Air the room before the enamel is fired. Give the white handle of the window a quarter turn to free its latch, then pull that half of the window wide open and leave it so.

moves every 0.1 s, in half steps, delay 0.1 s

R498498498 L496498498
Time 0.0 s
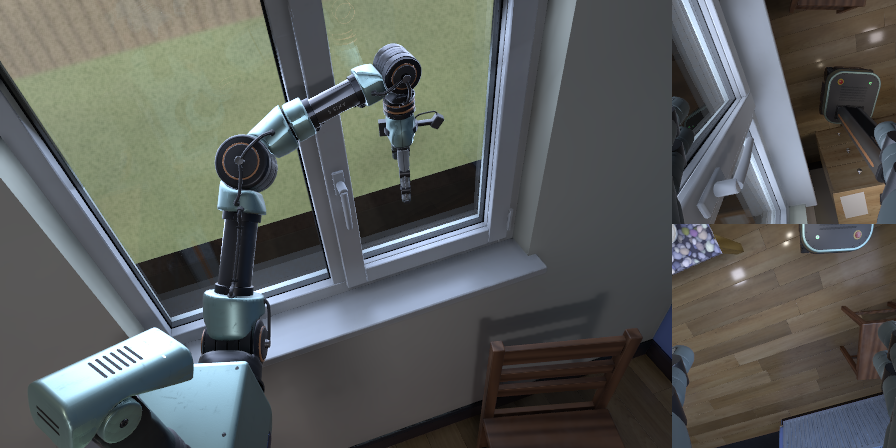C543 R483697225500600500503500600126t500425646i512574647m488574647e414623189 L512656450500600500497500400126t500575645i512426647m488426647e440620424

L496500498
L496506498498502500500
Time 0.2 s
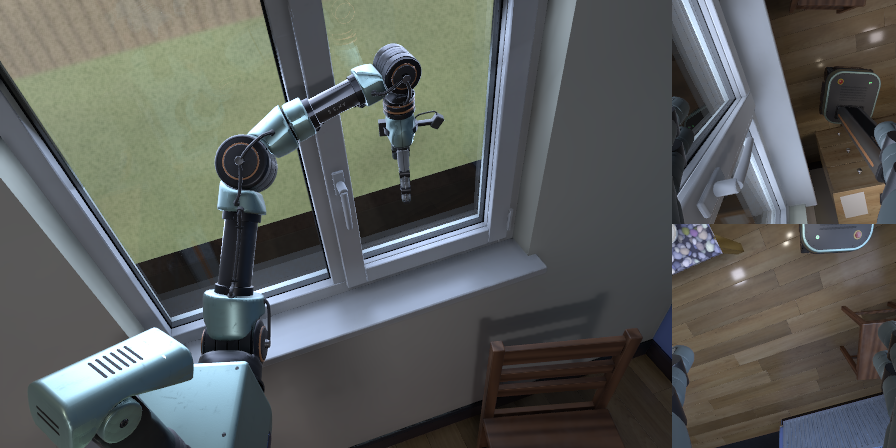C543 R483697225500600500503500600126t500425646i512574647m488574647e414623189 L511656450500600500497500400126t500575645i512426647m488426647e440620424

R496500500 L494518494492504500500
L489532491486506503500
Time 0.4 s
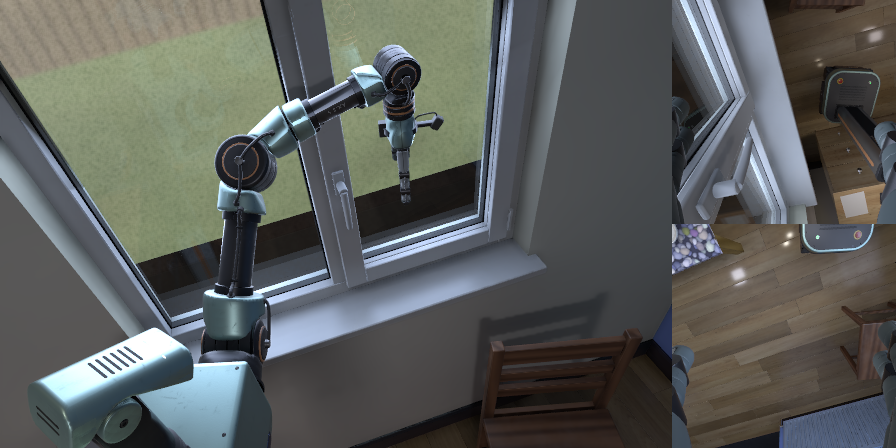C543 R483697225500600500503500600126t500425646i512574647m488574647e414623189 L511657450500600499496499400126t500575645i512426647m488426647e440620424

L487546485482508505500
L485560479478512505500
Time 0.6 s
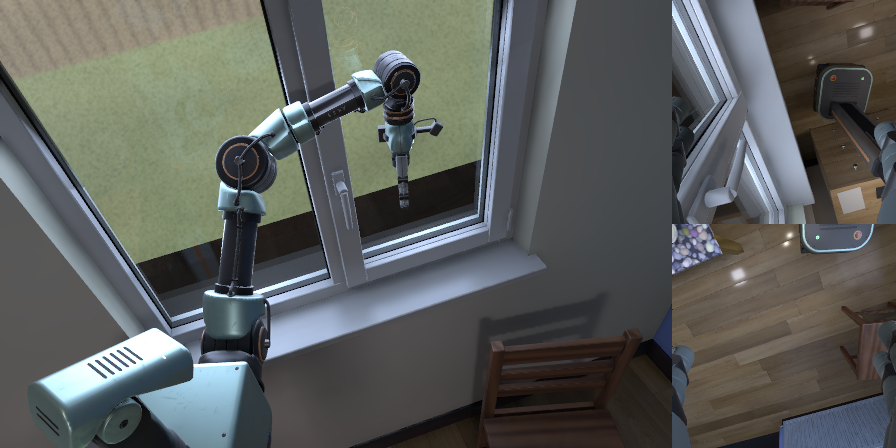C543 R483697225500600500503500600126t500425646i512574647m488574647e414623189 L510661449498600493494493400126t500575645i512426647m488426647e439622426

L482568471474516505500
L482574461468518504500
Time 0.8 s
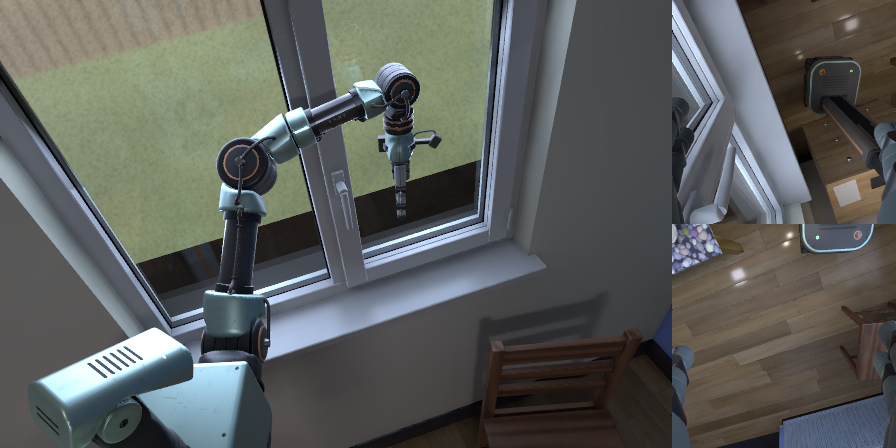C543 R483697225500600500503500600126t500425646i512574647m488574647e414623189 L509667446496599486490485402126t500575645i512426647m488426647e438625429

L479578449466522504500
L479578439464524504500
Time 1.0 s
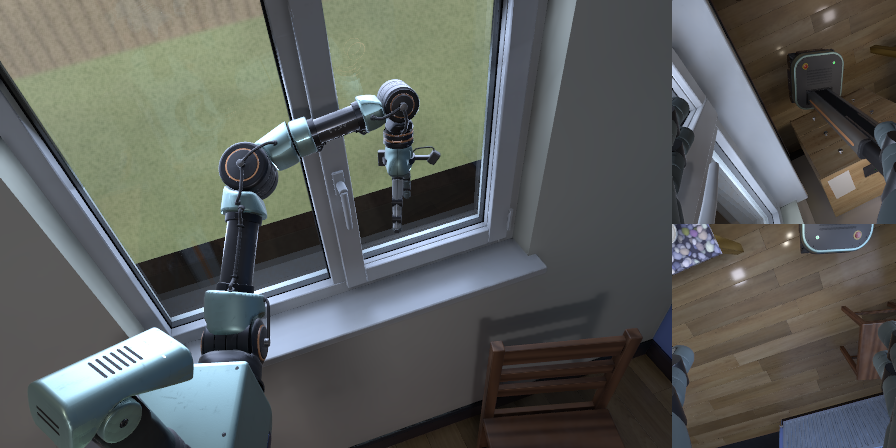C543 R483697225500600500503500600126t500425646i512574647m488574647e414623189 L507675442493596475483474405126t500575645i512426647m488426647e436631434

L476576427462528504500
L475570415460532502500
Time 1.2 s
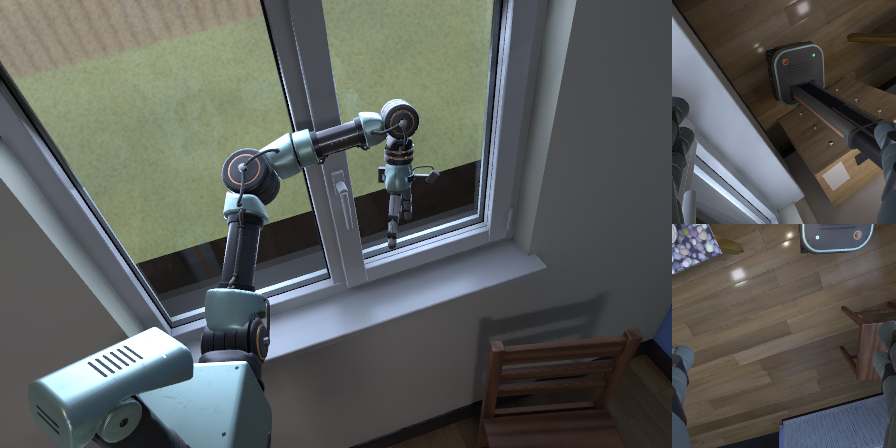C543 R483697225500600500503500600126t500425646i512574647m488574647e414623189 L505683435489592464476462411126t500575645i512426647m488426647e435638438

L475564407458534500500
L473554401458536498500
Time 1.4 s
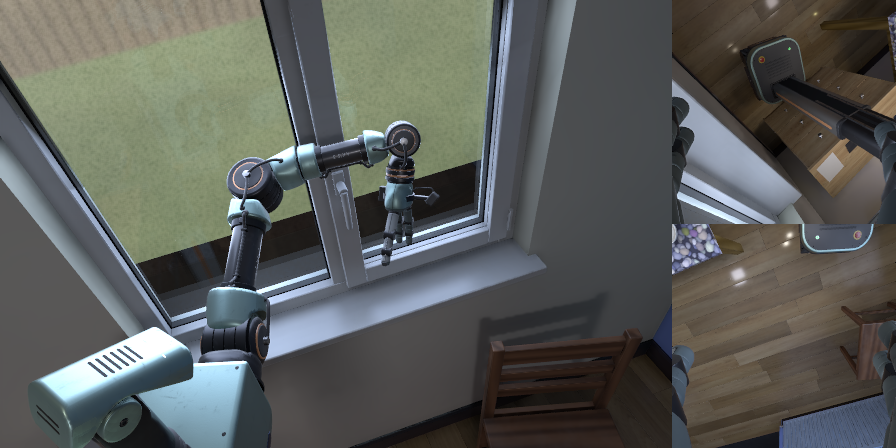C543 R483697225500600500503500600126t500425646i512574647m488574647e414623189 L503690426483587453466450420126t500575645i512426647m488426647e434647442

L468546398460536496500
L466534398462536494500
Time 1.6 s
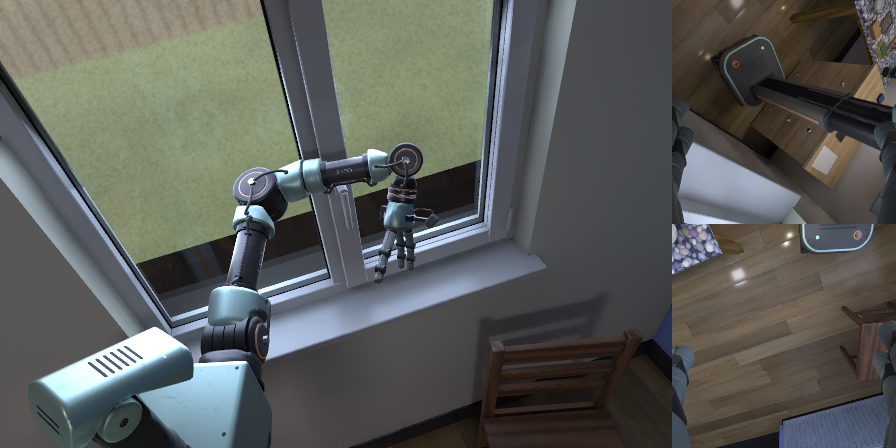C543 R483697225500600500503500600126t500425646i512574647m488574647e414623189 L500696416477579443456439434126t500575645i512426647m488426647e434656445

L467524404464536492500
L465516408466536492500e512586503
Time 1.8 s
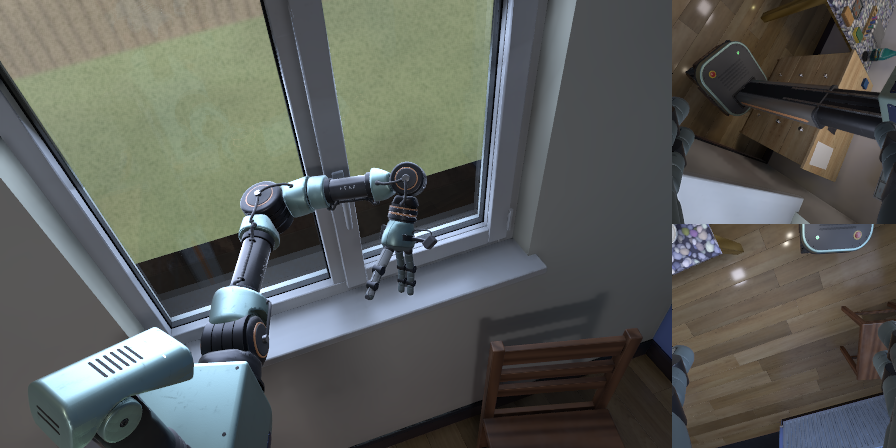C543 R483697225500600500503500600126t500425646i512574647m488574647e414623189 L497699405471571436447432449126t500575645i512426647m488426647e435667447

L463508414470534492500e514586497
L464504422473530491500e518576491
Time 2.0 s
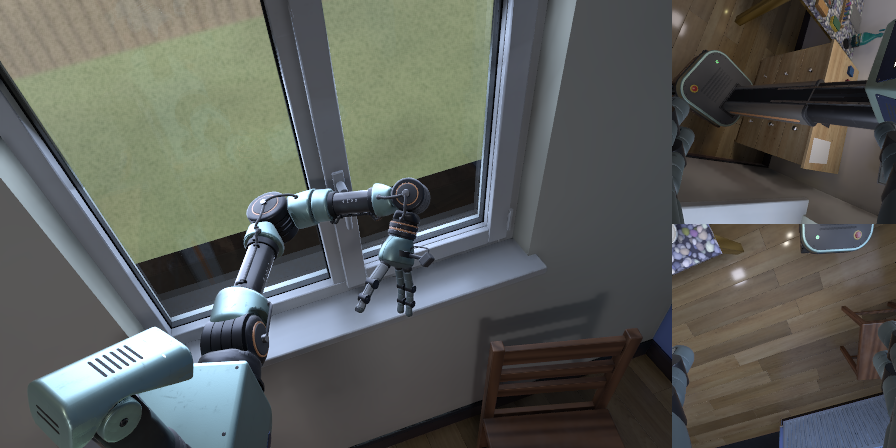C543 R483697225500600500503500600126t500425646i512574647m488574647e414623189 L493700396465565432440429464126t500575645i512426647m488426647e436675448

L466500434475528491500
L469496446479524491500
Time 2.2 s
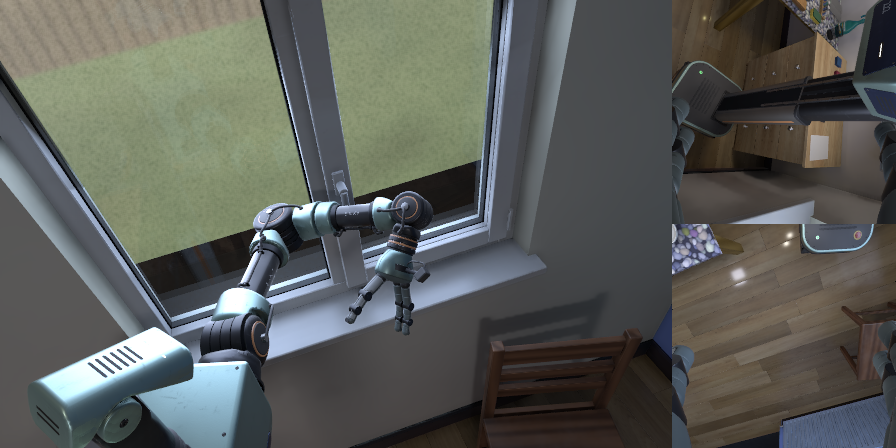C543 R483698225500600500503500600126t500425646i512574647m488574647e414623189 L490701389459560431434428477126t500575645i512426647m488426647e438683447

L474496455484520493500
L478496465488516495500
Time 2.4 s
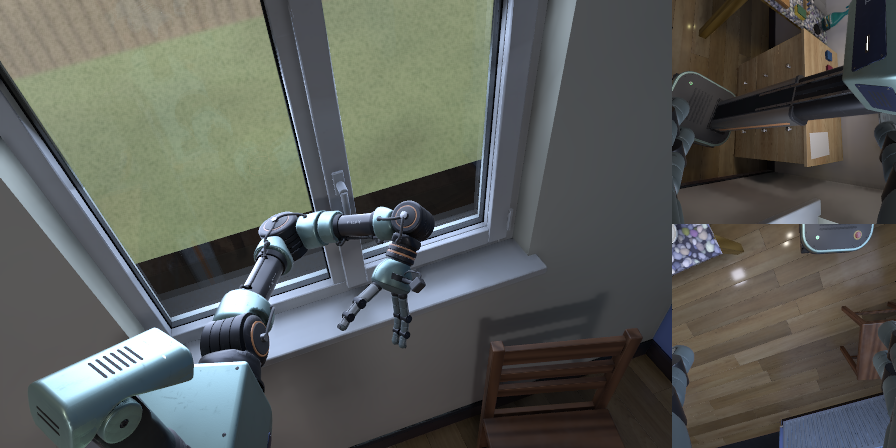C543 R483697225500600500503500600126t500425646i512574647m488574647e414623189 L487700383455556430430429488126t500575645i512426647m488426647e440689446

L485496479492510496500
L491498488
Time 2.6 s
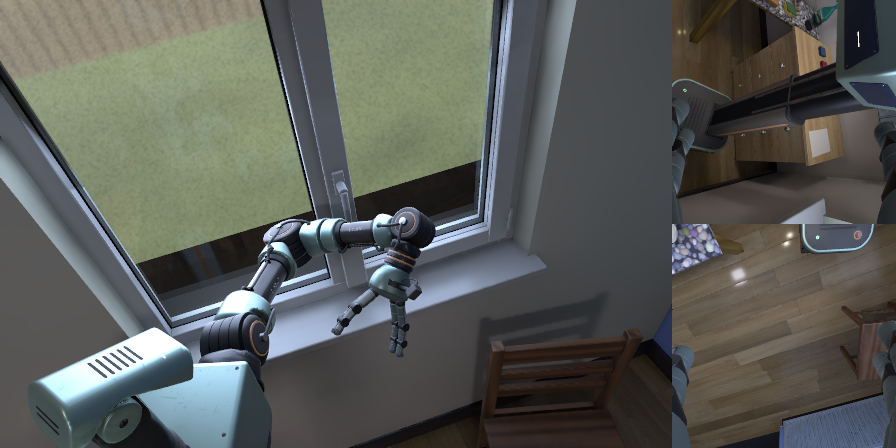C543 R483697225500600500503500600126t500425646i512574647m488574647e414623189 L485700380452554431429430494126t500575645i512426647m488426647e441694445

L494498496498502498500
hold
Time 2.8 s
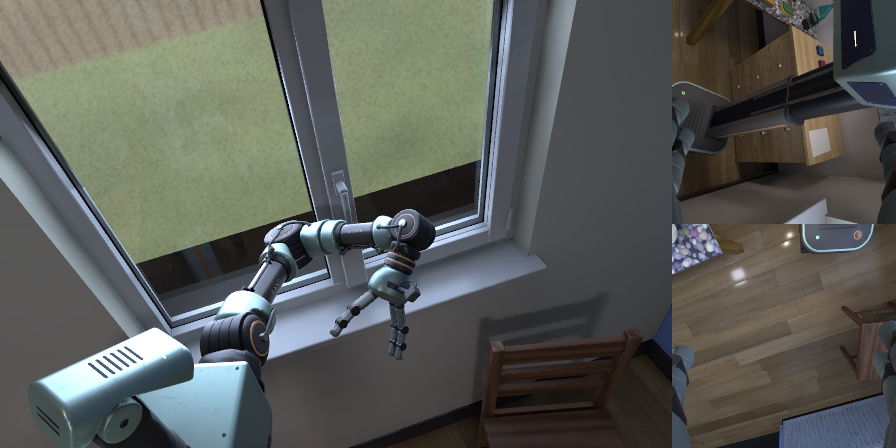C543 R483697225500600500503500600126t500425646i512574647m488574647e414623189 L485700379452554431428430495126t500575645i512426647m488426647e442695444

hold
hold
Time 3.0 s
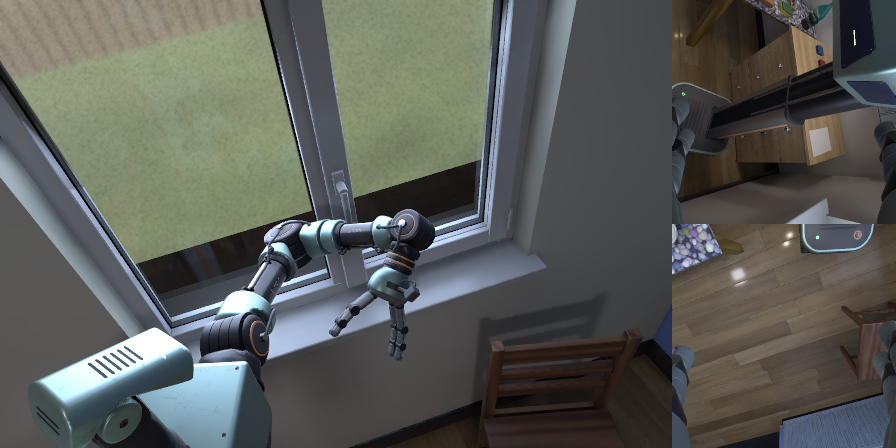C543 R483697225500600500503500600126t500425646i512574647m488574647e414623189 L484700379452554431428431496126t500575645i512426647m488426647e442694445

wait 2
L496498498
hold
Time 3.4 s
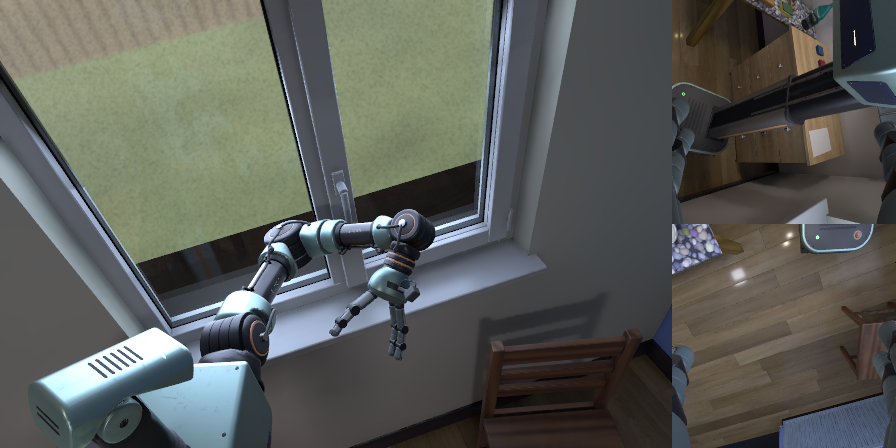C543 R483697225500600500503500600126t500425646i512574647m488574647e414623189 L485700379452554431428431496126t500575645i512426647m488426647e442694445

hold
L496498500
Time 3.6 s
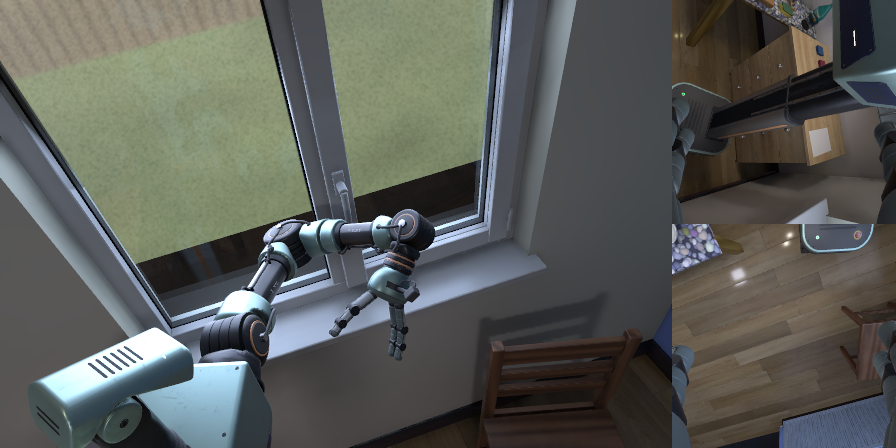C543 R483697225500600500503500600126t500425646i512574647m488574647e414623189 L484700379452554431428431496126t500575645i512426647m488426647e441694445

hold
Lt500497500i500503500m500503500
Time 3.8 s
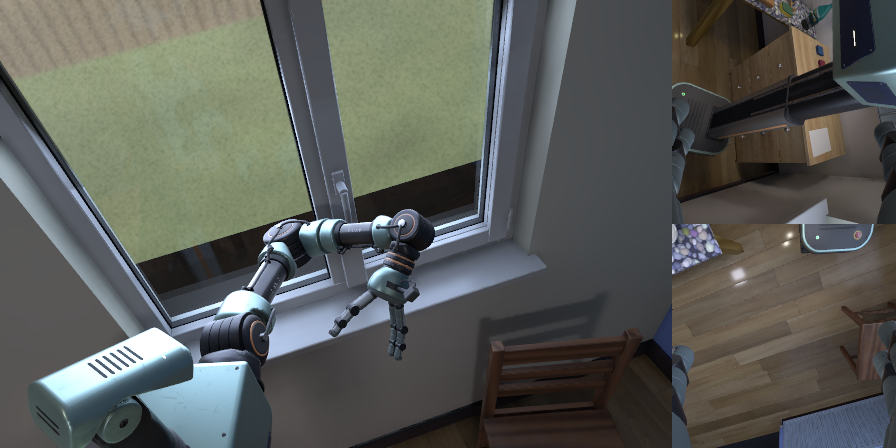C543 R483697225500600500503500600126t500425646i512574647m488574647e414623189 L484700379452554431428431496126t500575645i512426647m488426647e441694445

L496484500492500504500t500489500i500511500m500511500
L496466502481500511500t500488500i500512500m500512500
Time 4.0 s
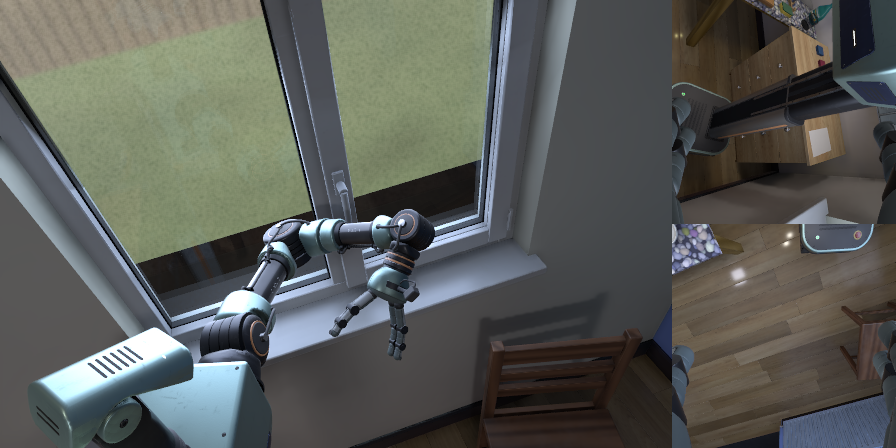C543 R483697225500600500503500600126t500425646i512574647m488574647e414623189 L484700379452553430428431496126t500573646i512428647m488428647e441694445

L496446506469500516500t500489500i500511500m500511500
L499432510461502520500t500492500i500511500m500511500
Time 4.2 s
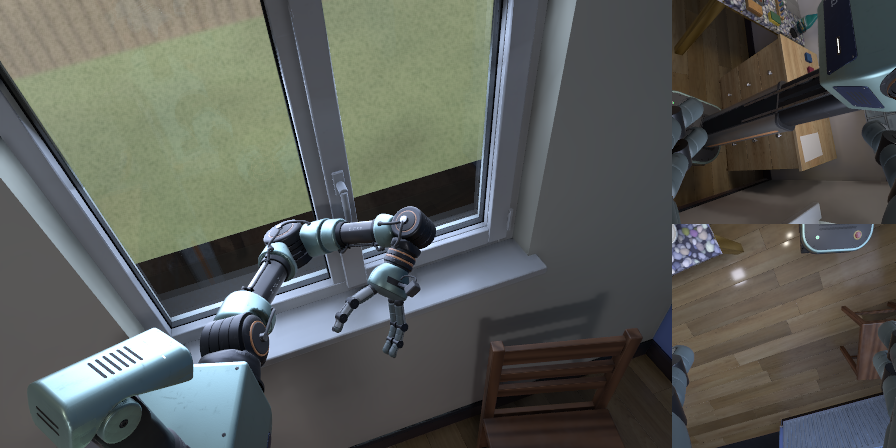C543 R483697225500600500503500600126t500425646i512574647m488574647e414623189 L484695380450545426432427502110t500564646i512437647m488437647e441694445

L499420516455506520500t500494500i500511500m500511500
L499410520449510521500t500495500i500511500m500511500
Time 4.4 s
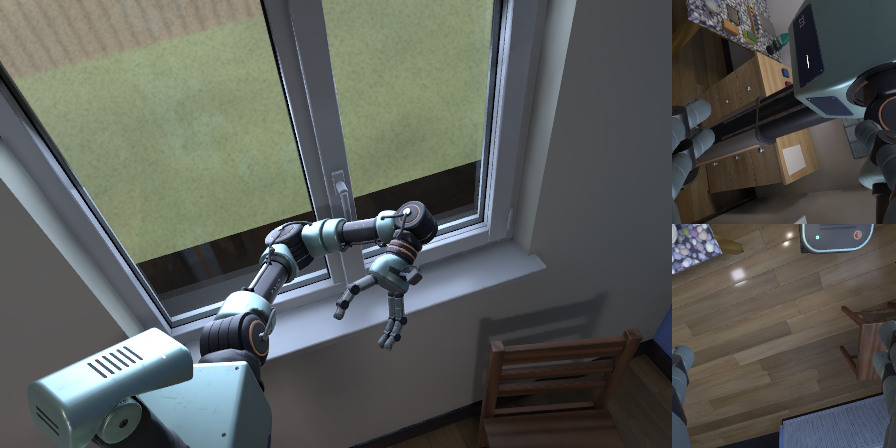C543 R483697225500600500503500600126t500425646i512574647m488574647e414623189 L484688381446531421437424513100t500560646i512443647m488443647e442695444

L499406526447514521500t500494500i500511500m500511500
L498408532447518519500t500493500i500511500m500511500
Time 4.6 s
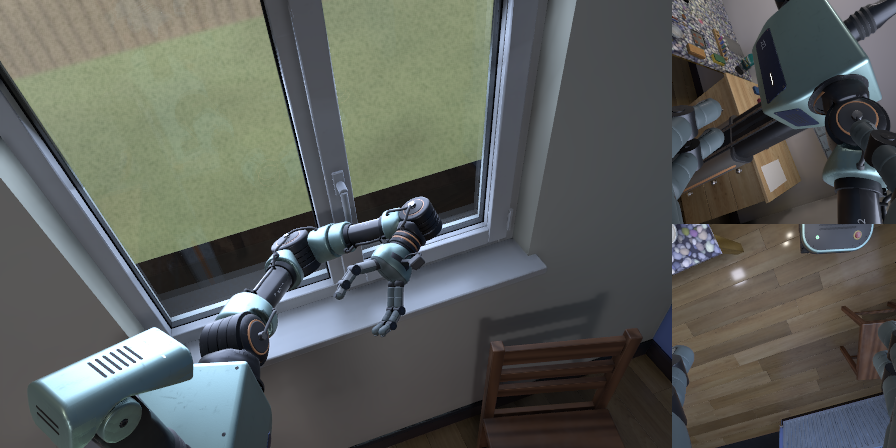C543 R483697225500600500503500600126t500425646i512574647m488574647e414623189 L484678383442512419443423529090t500557646i512449647m488449647e445700442

L496408538447522517500t500492500i500511500m500511500
L494410544449526515500t500492500i500510500m500510500
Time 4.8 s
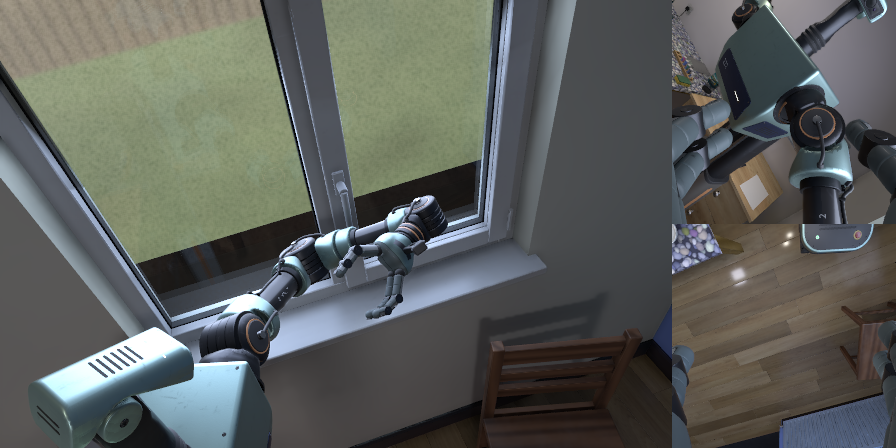C543 R483697225500600500503500600126t500425646i512574647m488574647e414623189 L484668387437493423451427547079t500552646i512456647m488456647e449705439

L493416550453532511500t500491500i500505500m500505500
L493420556452536507500t500491500i500504500m500504500
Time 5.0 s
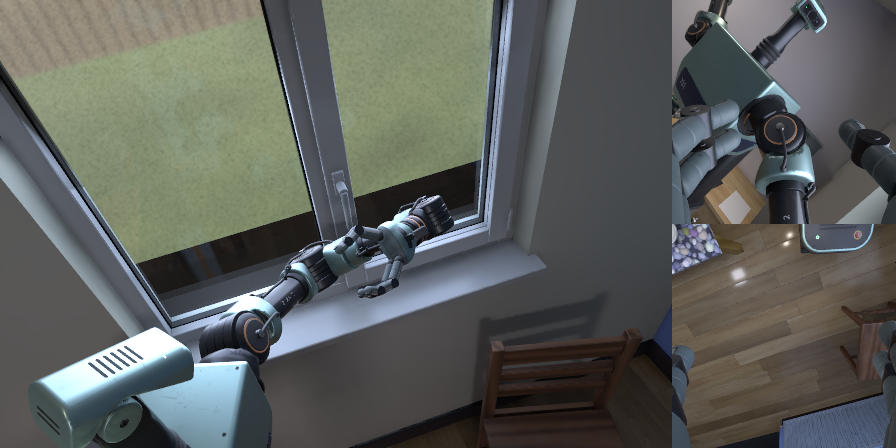C543 R483697225500600500503500600126t500425646i512574647m488574647e414623189 L484659392430477432459434564069t500548646i512462647m488462647e453709436

L493424562456538502500t500491500
L494428566458542498500t500500499i500503499m500503499
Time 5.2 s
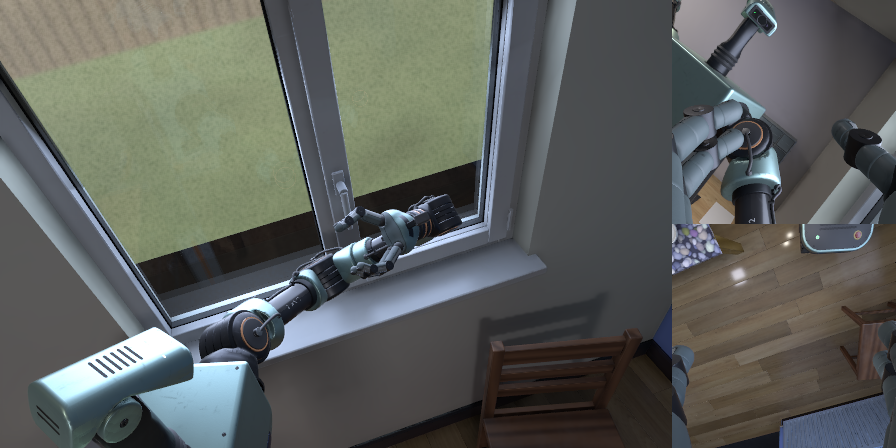C543 R483697225500600500503500600126t500425646i512574647m488574647e414623189 L483650399423466446469446578062t500542646i512463647m488463647e460712431

L492434571462544494500t500495499i500507499m500507499
L492438575464546492500t500499500i500501500m500501500
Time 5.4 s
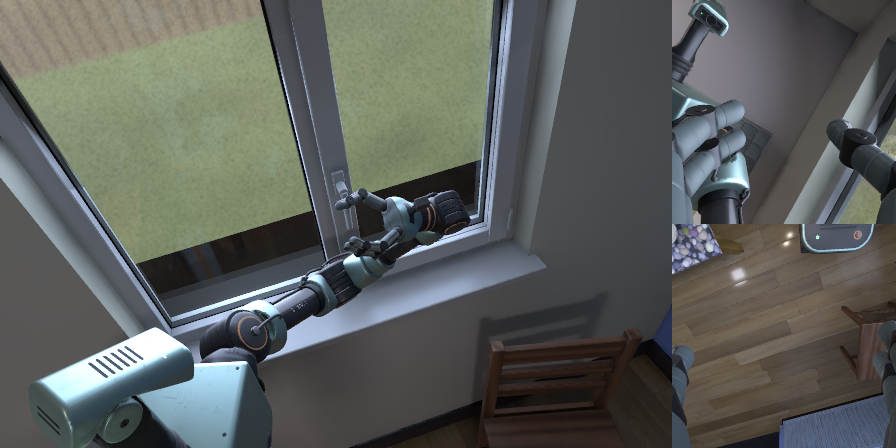C543 R483697225500600500503500600126t500425646i512574647m488574647e414623189 L483643406416461463481458589059t500541646i512465646m488465646e466713427

L494442576465548488500t500493500i500503500m500503500
L496446578469548484500t500499500i500496500m500497500
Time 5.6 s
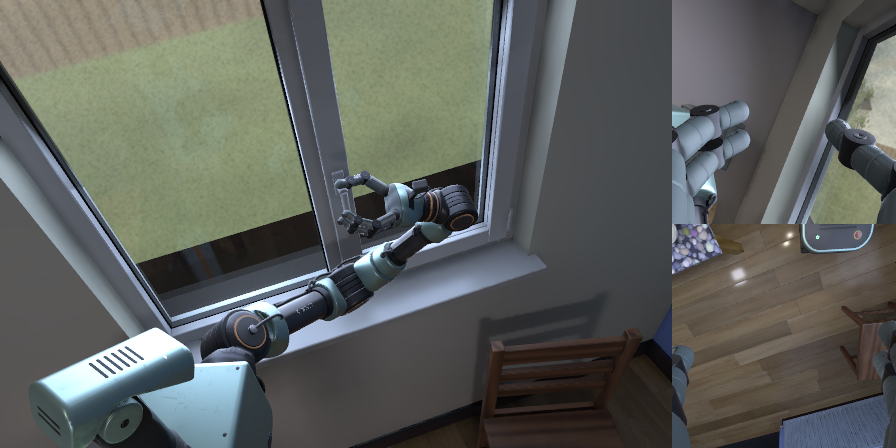C543 R483697225500600500503500600126t500425646i512574647m488574647e414623189 L482637415410460482495470595054t500538645i512467646m488467646e473712422

L498448578471548482500i500497500m500497500
L498448580473548479500t500501500
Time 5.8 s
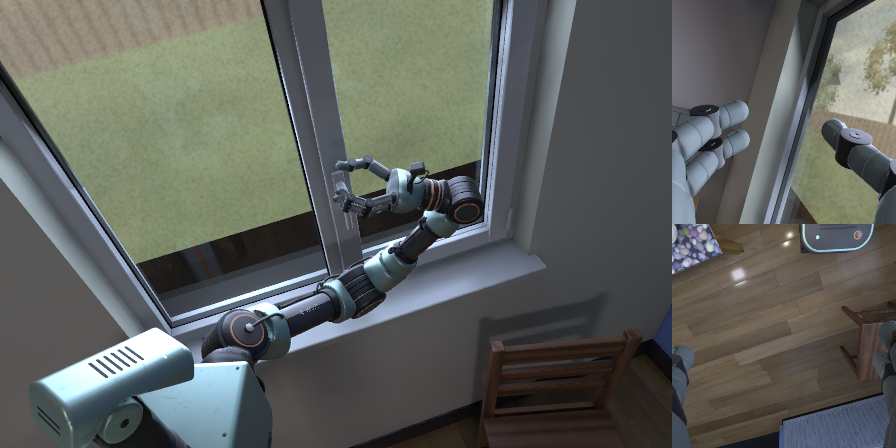C543 R483697225500600500503500600126t500425646i512574647m488574647e414623189 L483632423406466502509480597053t500536646i512466646m488467646e480709418

L500450580473546477500
L502452580473546475500
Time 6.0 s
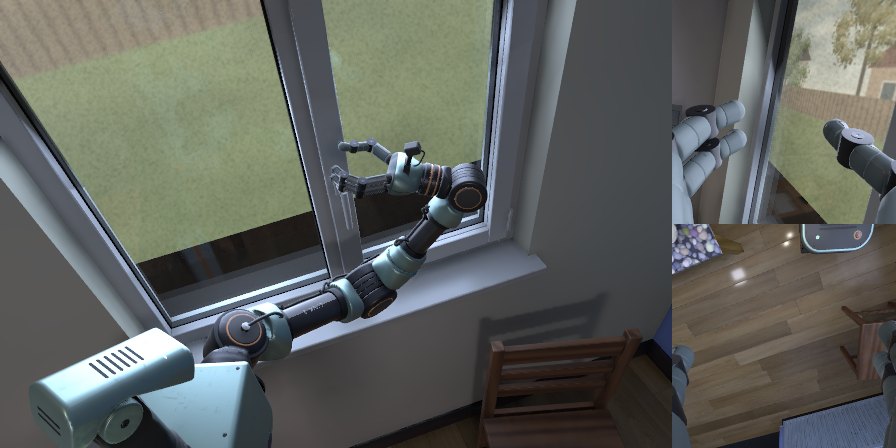C543 R483698225500600500503500600126t500425646i512574647m488574647e414623189 L483627432406474520524488596055t500537645i512465646m488465646e486704414

L502452582473546475500
L502454580475544475500
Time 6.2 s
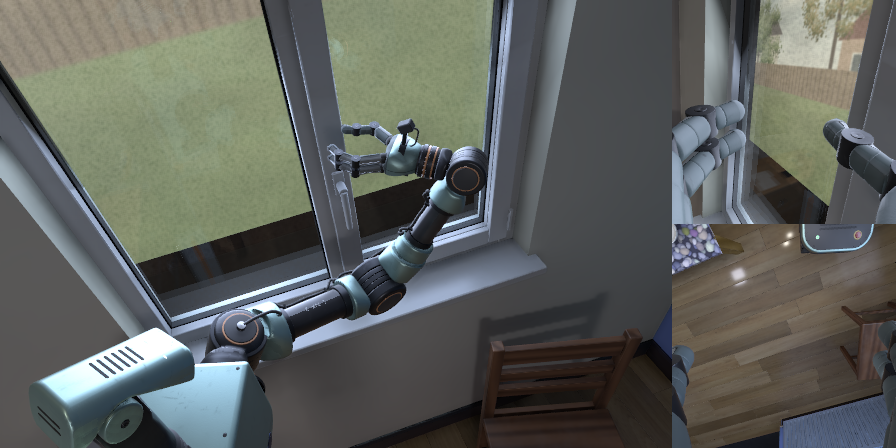C543 R483697225500600500503500600126t500425646i512574647m488574647e414623189 L484623441408485537539494592056t500537645i512464646m488464646e491698411

L500456574477540475500
L499462564481534479500
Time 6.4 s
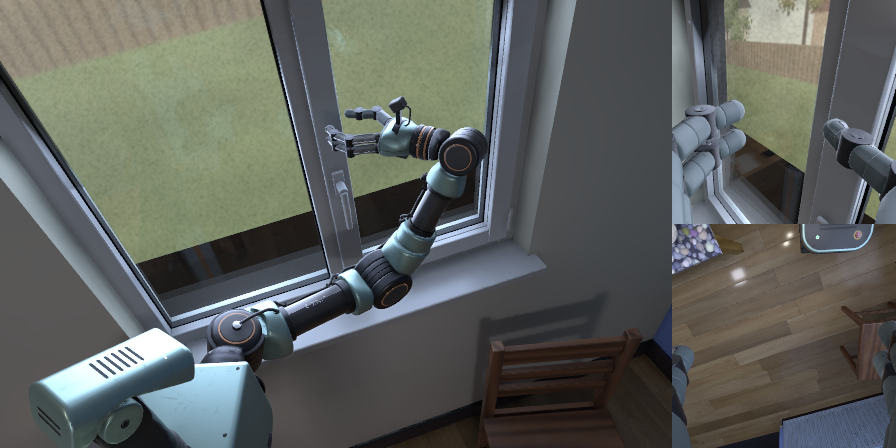C543 R483697225500600500503500600126t500425646i512574647m488574647e414623189 L485619449414497551551498586056t500537645i512464646m488464646e494690409

L499470550485528485500
L498478536487520489500
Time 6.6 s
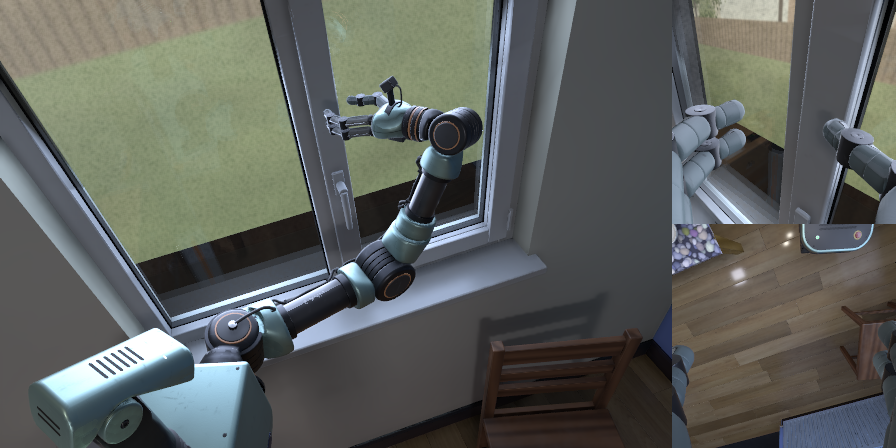C543 R483697225500600500503500600126t500425646i512574647m488574647e414623189 L485615455421506560560499580056t500537645i512464646m488464646e496682408

L497486522492512492500
hold
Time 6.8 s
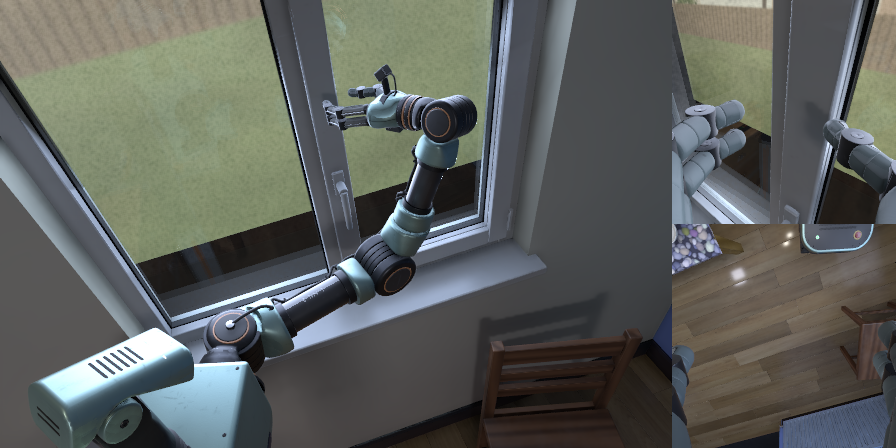C543 R483697225500600500503500600126t500425646i512574647m488574647e414623189 L485613459425512565565500576056t500537645i512464646m488464646e496678408

L496498500500502500500
hold
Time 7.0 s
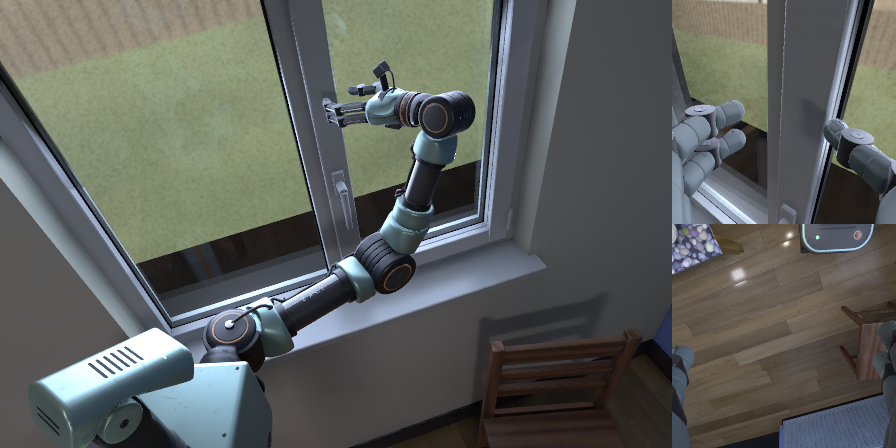C543 R483697225500600500503500600126t500425646i512574647m488574647e414623189 L485613460426513566566500575056t500537645i512464646m488464646e496676408

L496500500
hold
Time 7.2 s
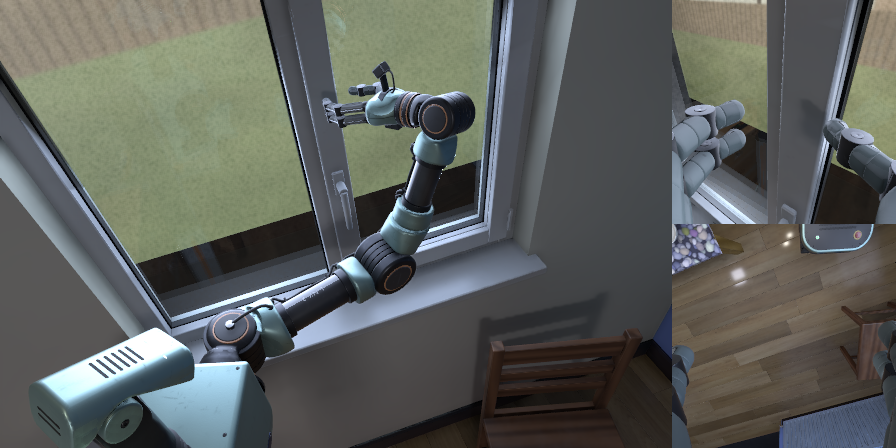C543 R483697225500600500503500600126t500425646i512574647m488574647e414623189 L485613459426513566567500575056t500537645i512464646m488464646e496677408

R496502498 L496502500
R496508498e502510500 L496508498e502510498
